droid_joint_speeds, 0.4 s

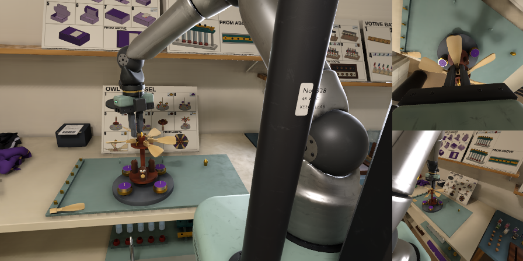R joints -15 40 35 95 -24 58 28, 442 347 995, -7 -4 -100, 51 -86 0, 11. Torso joints 579. Camera -304 291 1295, 92 -17 -36, -16 -99 4

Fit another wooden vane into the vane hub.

[-0.01, 0.03, -0.03, 0.01, 0.00, -0.05, 0.06, 0.93, 0.000]
